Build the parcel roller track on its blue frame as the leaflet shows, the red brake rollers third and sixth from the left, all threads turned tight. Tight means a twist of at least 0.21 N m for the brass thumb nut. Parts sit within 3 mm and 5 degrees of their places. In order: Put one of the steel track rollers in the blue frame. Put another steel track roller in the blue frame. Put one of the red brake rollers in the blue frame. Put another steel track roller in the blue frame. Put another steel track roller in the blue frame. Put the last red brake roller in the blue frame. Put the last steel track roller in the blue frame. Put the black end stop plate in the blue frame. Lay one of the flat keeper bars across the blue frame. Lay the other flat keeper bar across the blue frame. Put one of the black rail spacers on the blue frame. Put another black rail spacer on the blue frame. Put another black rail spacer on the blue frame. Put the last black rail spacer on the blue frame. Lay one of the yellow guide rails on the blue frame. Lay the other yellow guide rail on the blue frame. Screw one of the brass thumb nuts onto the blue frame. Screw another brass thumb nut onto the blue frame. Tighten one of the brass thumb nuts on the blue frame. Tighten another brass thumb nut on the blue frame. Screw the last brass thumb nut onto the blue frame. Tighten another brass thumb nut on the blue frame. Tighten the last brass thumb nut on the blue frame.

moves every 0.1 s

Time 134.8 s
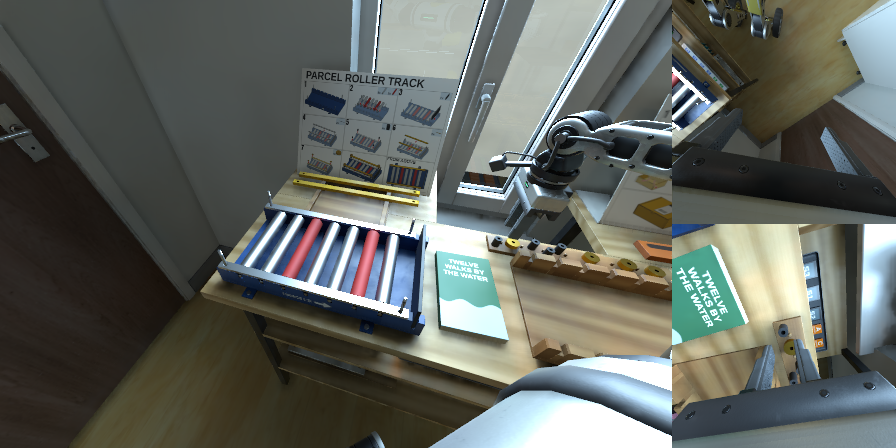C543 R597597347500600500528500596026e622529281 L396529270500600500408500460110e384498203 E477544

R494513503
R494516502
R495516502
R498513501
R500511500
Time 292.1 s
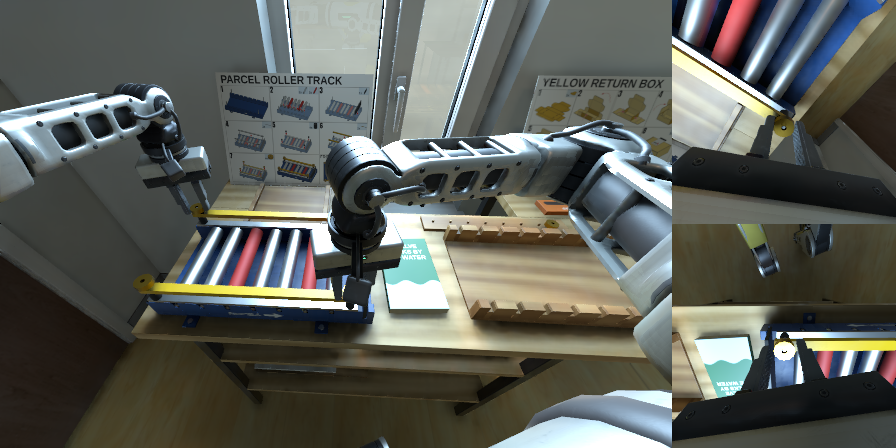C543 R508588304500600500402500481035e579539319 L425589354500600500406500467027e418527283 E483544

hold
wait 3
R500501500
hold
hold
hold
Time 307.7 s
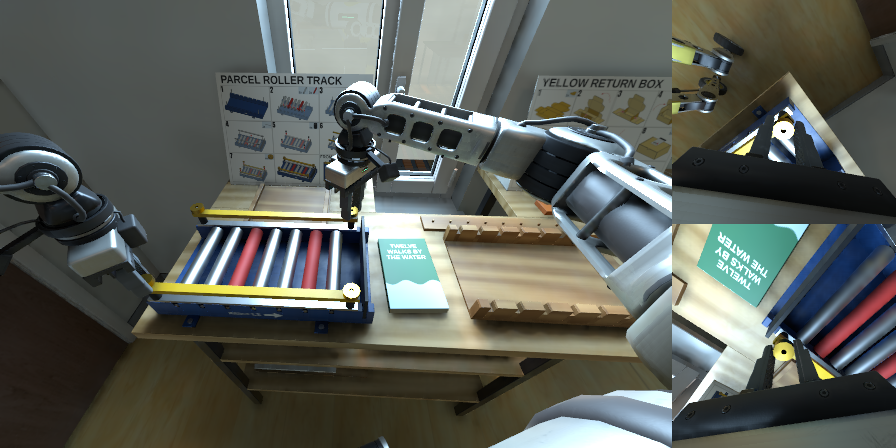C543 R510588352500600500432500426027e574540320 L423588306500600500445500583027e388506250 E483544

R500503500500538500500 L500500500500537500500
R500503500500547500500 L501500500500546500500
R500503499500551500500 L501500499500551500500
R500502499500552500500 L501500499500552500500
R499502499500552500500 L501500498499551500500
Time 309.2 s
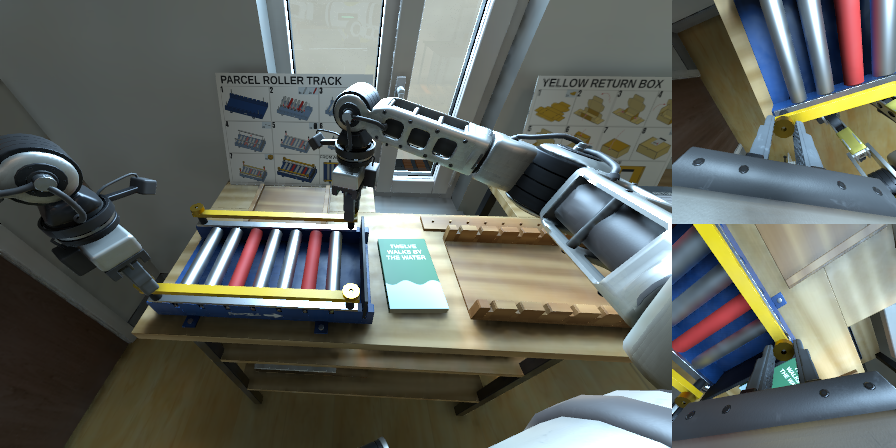C543 R510588352500600500543500590027e573546319 L423589307500600500578500437026e384515249 E483544

R498502500501552500500 L498500498499551501500
R498502500501552500500 L499500499500551501500
R498502500500552501500 L499500499500551500500
R499502501500552501500 L499500499500551500500e500501500
R499502501500552500500 L499500499500552501500
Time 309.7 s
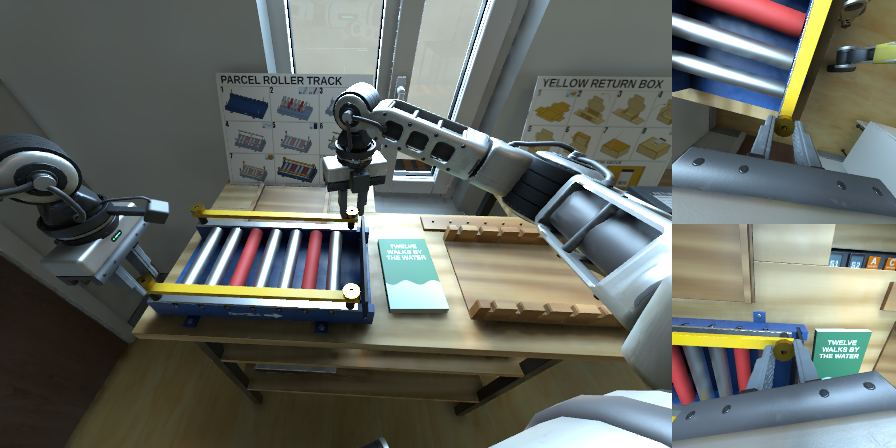C543 R510588351500600500599500516027e573548319 L423589307500600500492500400025e384516248 E483544

R499502501500552500500 L499500498500552501500
R499502501501552500500e502495501 L499500498500551500500
R499502501501552500500 L499500498499551500500
R500502501500552500500 L499500498499551501500e500500500
R500502501500552500500 L499499497499551501500
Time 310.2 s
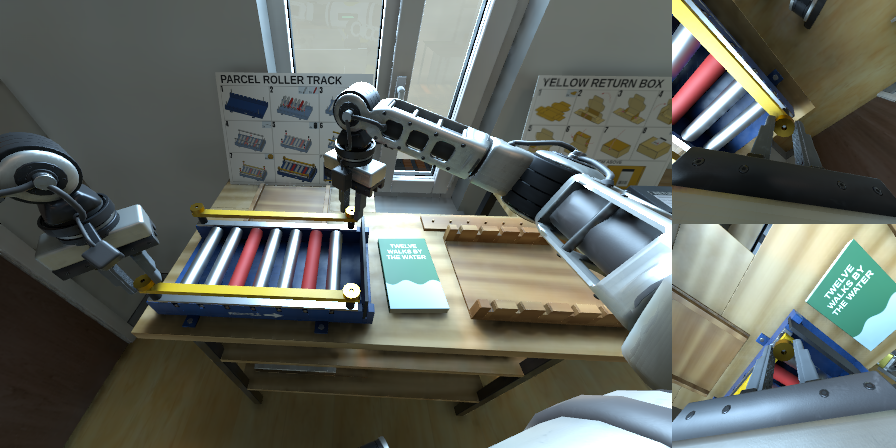C543 R510588351500600500569500427027e573548319 L423589307500600501413500451025e384517248 E483544

R500502500501552500500 L499499497499551501500
R500502500501552500500 L499499497499551501500
R500502500500550500500 L498499497499549501500e500500500
R500502500500541500500 L498499497499540501500
R500502500500528500500 L498499497499527501500
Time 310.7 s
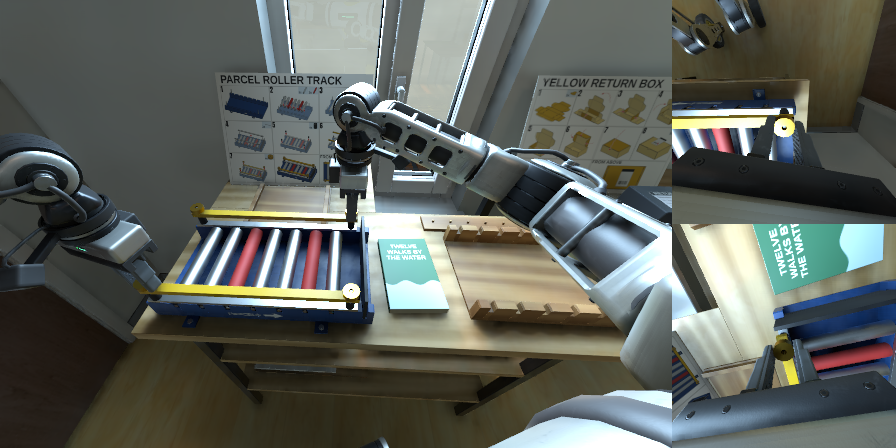C543 R510588351500600500490500400027e572551318 L423589307501600501406500533025e384518248 E483544

R500501500500515500500 L498499497499514501500
hold
hold
R500502500500488500510 L497499497499487501510
R500502500500473500508 L497499497499472501500
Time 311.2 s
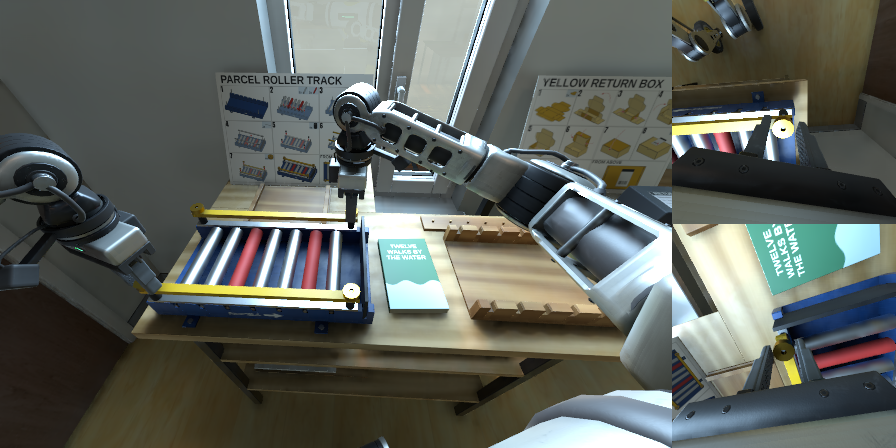C543 R510589352500600500495500400037e572551318 L423589306500600500404500528035e383519248 E483544

R500501500500460500500 L499499499500459500500e501496500
R500499501500451500500 L500500500500450500500
R500500500500446500500 L501500500500447500500
R500500500500445500500 L500500500500446500500
R500500500500445500500 L500500501500445500500e501496501
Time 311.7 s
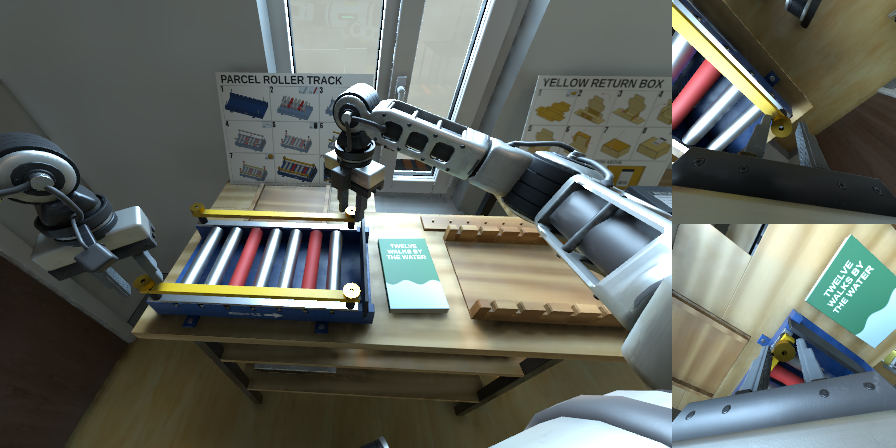C543 R510589352500600500579500439035e573548319 L423588306500600500422500438035e384518248 E483544

R500500500500446500500 L500500501500445500500
R500500500500446500500 L500500500500445500500
R500500500500445500500 L500501499500445500500e501496500
R500500500500445500500 L500500500500446500500
R500500500500445500500 L500499500500446500500
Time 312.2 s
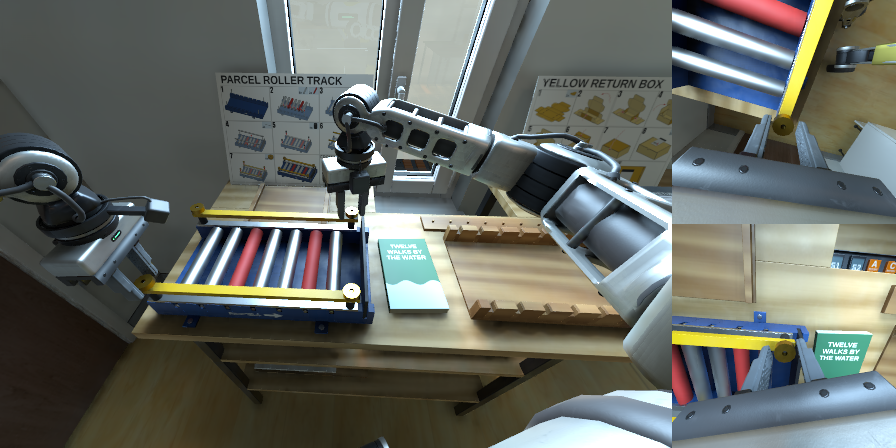C543 R510589352500600500593500537035e573545319 L423589306500600500514500401035e384515248 E483544

R500500500500445500500 L500500500500445500500
R500500500500446500500 L500500500500445500500e501495500
R500500500500446500500 L500500500500445500500
R501500500500445500500 L500500500501445500500
R500499500500445500500 L500500500500446500500e501496500
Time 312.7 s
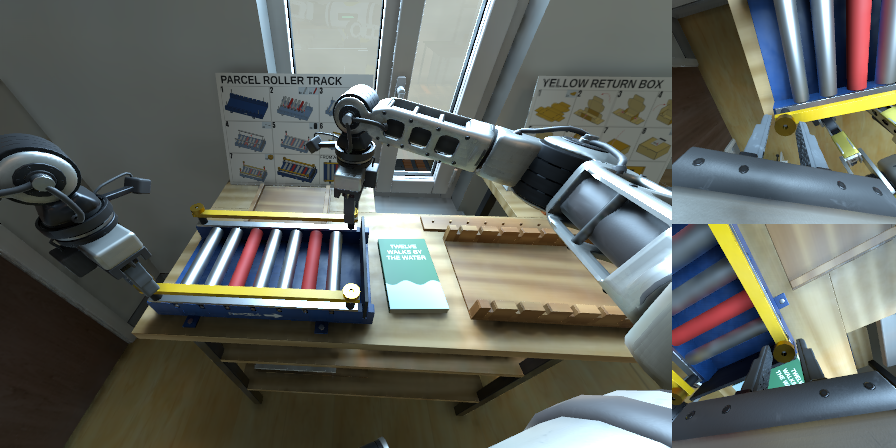C543 R510589352500600501515499599035e574543320 L423589306500600500593500463035e385514248 E483544

R500499500500445500500 L500500500500446500500
R500500500499445500500 L500500500500445500500
R500500500499446500500 L500500500500445500500e502495501
R499500500500446500500 L500500500500446500500
R500500500500445500500 L500500500500446500500
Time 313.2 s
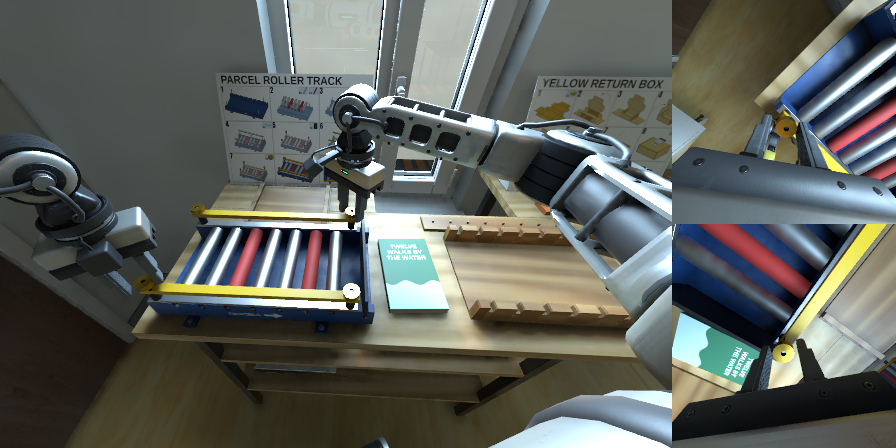C543 R510589352500600500423500563035e574541320 L423589306500600500580500560035e385512249 E483544

R500500500500445500500 L500500500500445500500
R500500500500446500500 L500500500500445500500e503494502
R500500500500445500500 L500500500500445500500
R500500500500445500500 L500500500500445500500
R500500500500446500500 L500500500500446500500
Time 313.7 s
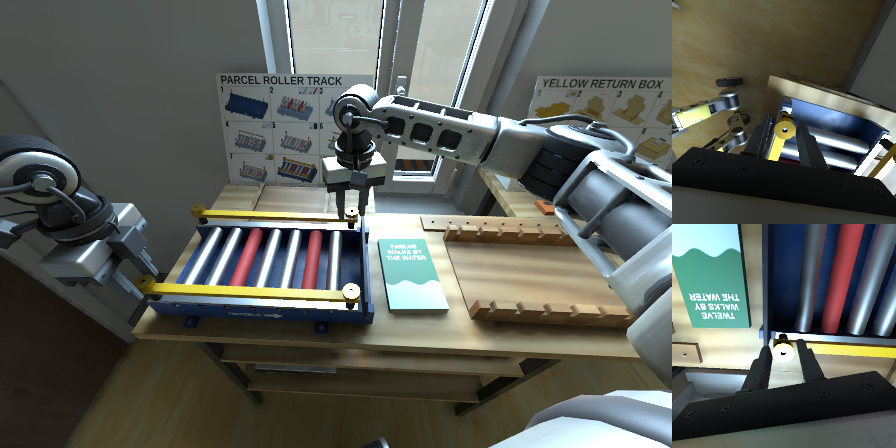C543 R510589352500600500406500465035e575540320 L423589306500600500488500599035e386510249 E483544

R500500500500448500500 L500500500500448500500e504493502
R500500500500458500500 L501500500500458500500
R500500500500471500500 L500500500500471500500
R500500500500485500500 L500500500500485500500
R500500500500495500500
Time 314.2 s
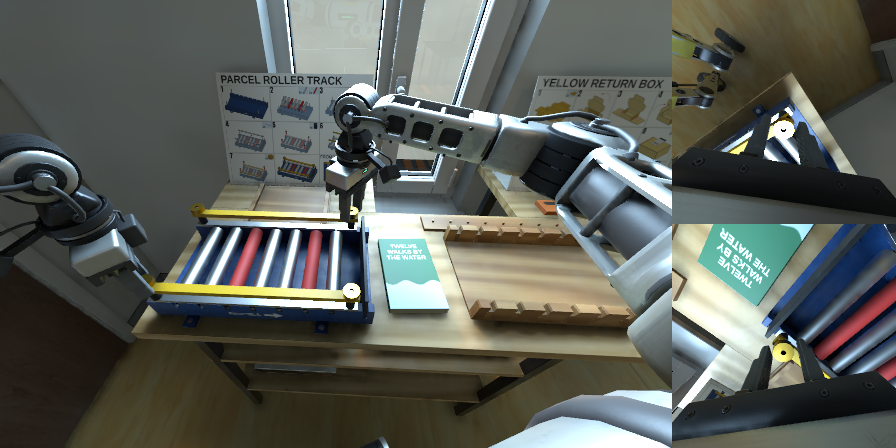C543 R510589352500600500440500420035e575539320 L423589306500600500436500577035e387507249 E483544

L500500500
hold
R500500500500502500482 L500500500500502500482
R500500500500513500500 L500500500500512500500
R500500500500526500500 L500500500500526500500
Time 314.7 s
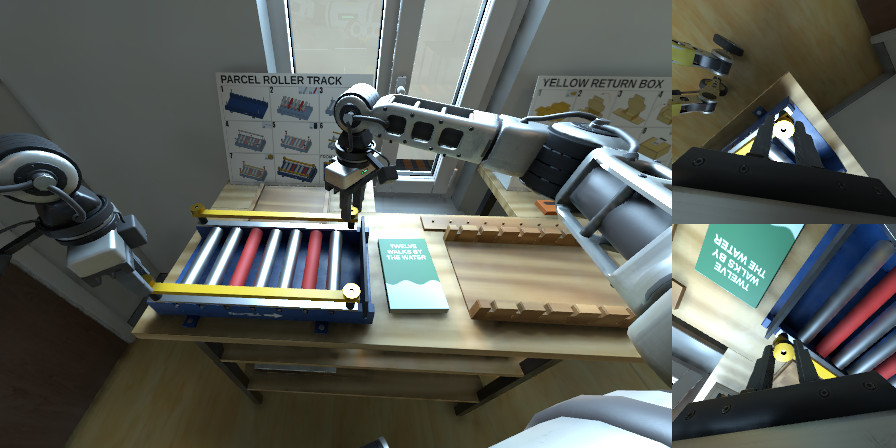C543 R510589352500600500430500429027e575539320 L423589306500600500447500585027e387507249 E483544

R500500500500540500500 L500500500500540500500
R500500500500550500500 L500500499500550500500
R500500499500553500500 L500500499500554500500e499503500
R500500499500554500500 L500500499499555500500
R499500499500555500500 L500500498500555500500
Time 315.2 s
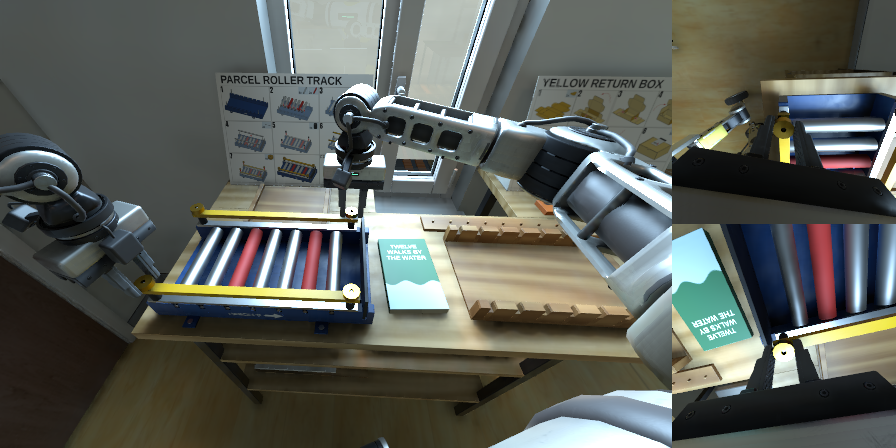C543 R510589352500600500401500516027e575540320 L423589307500600500539500592027e386510249 E483544

R499500499500555500500 L500500498500555500500
R499500499500554500500 L500500497499555501500e499503500
R499500500500554500500 L500500497499555501500
R499500500500555500500 L500500497499555500500
R499500500500555500500 L499500496499554500500e499503499
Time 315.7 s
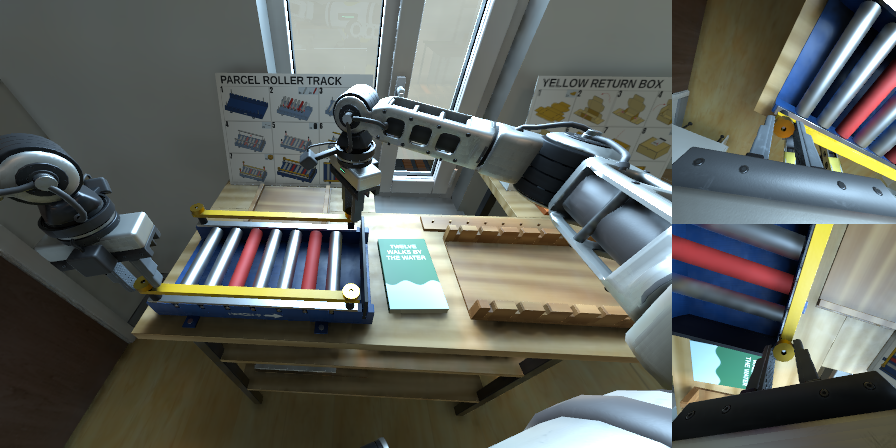C543 R510589352500600500463500593027e574542320 L423589307500600500599500513026e385513249 E483544

R499500500500555500500 L498500497499554501500e500501500
R499500500500555500500 L498500499500555501500
R499500500501555500500 L498500499500555500500
R499500500501554500500 L498500499499555501500
R499500500500554500500 L498500499499555501500e499501499
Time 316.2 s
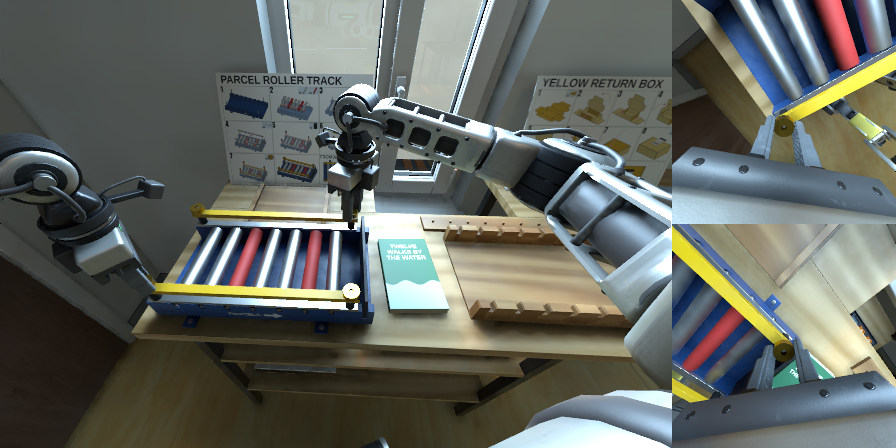C543 R510589351500600500561500579027e574544319 L423589307500600500561500421026e384515248 E483544

R499500500500555500500 L498500499500555501500
R499500501501555500500 L498500499500555501500
R499500501501555500500 L499500499500555500500e499501499
R499500501501555500500 L499500498500554500500
R499500501500555500500 L499500498500554501500
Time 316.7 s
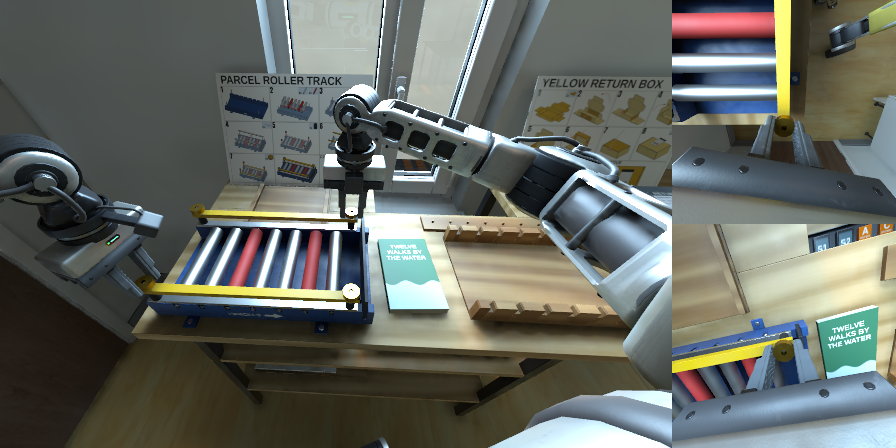C543 R510589351500600500599500487027e573546319 L423589307500600500463501407026e384516248 E483544

R499500501500555500500 L499500498500555501500
R499500501501554500500 L499500498499555501500e499501499
R500500501501554499500 L498500498499555500500
R500500501500555500500 L498500498499555501500
R500500500500555500500 L498500498500555501500e499500498
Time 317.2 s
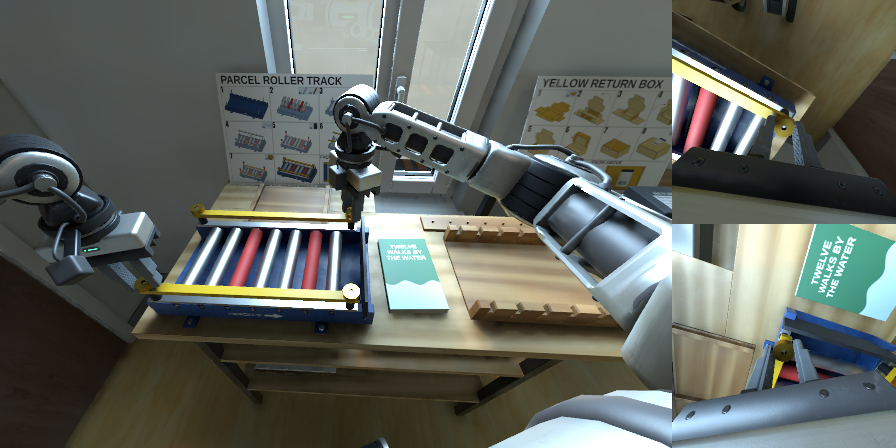C543 R510589351500600500539500408027e572549318 L423589307500600501401501485026e384518248 E483544

R500500500500553500500 L498500498500553501500
R500500500500542500500 L498500498499542501500
R500500500500529500500 L498500498499529501500
R500500500500515500500 L498500498499515501500
R500500500500505500500
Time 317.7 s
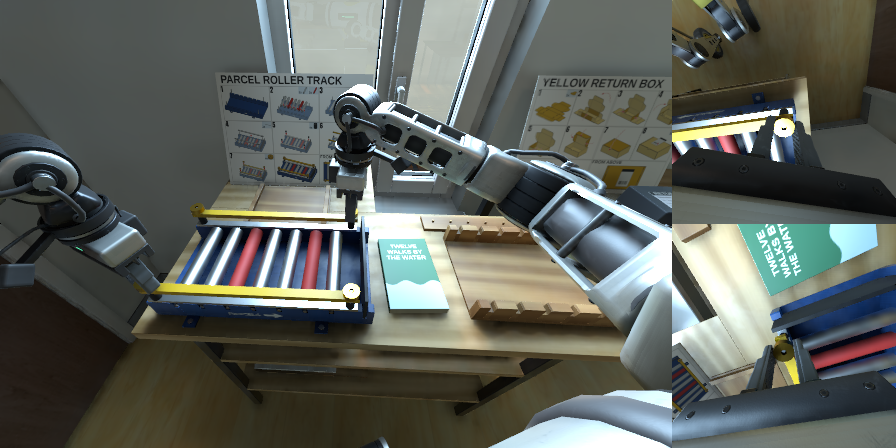C543 R510589351500600500483500401027e572551318 L423589307501600501409500541025e383519248 E483544

hold
hold
R500499500500487500510 L498500498499487501510
R500499500500473500508 L498500498499473501500
R500500500500460500500 L498500498499459501500e501494500
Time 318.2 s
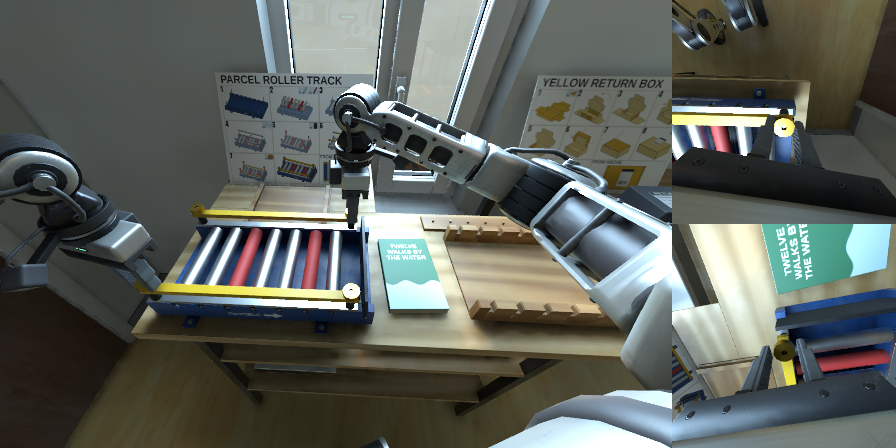C543 R510589352500600500510500401035e572550318 L423589307501600501401500516025e383519248 E483544

R500500500500450500500 L498500498499449501500
R500500499500446500500 L498500498499445500500
R499499499500446500500 L498500498499444500500
R499499500500445500500 L499499499500444500500
R500500501500445500500 L500499500500444500500e501495500
